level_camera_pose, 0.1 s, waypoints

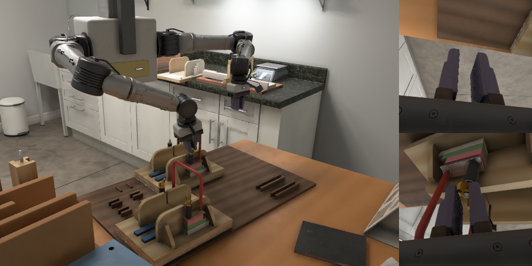R -19 530 1235, 14 97 20, -85 22 -49, 12. L 176 448 1497, 0 100 0, -75 0 -67, 18. Base. Camera 698, 1 36 93, 100 -3 0
R495633559514597520415522451012 L544612624500600500425500433018 B500500500

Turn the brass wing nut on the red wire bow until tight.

R495630558514597520416522451012 L544612624501600499425499433019
